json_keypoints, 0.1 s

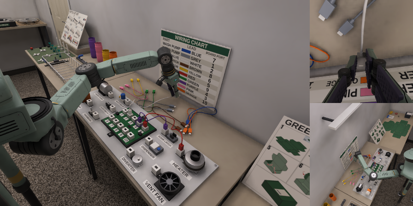R 894 20 924, 35 -9 -93, 24 97 0, 15. Base. Camera 215 -530 1450, 57 60 -57, 74 -67 3
{"arm": {"points": [851.8, 30.8, 1036.2, 889.8, 3.0, 924.5, 898.2, 37.0, 924.3]}, "base": [0.0, 0.0, 0.000]}

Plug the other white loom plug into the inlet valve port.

{"arm": {"points": [851.5, 30.8, 1044.2, 891.5, 10.2, 932.5, 896.2, 29.8, 932.4]}}
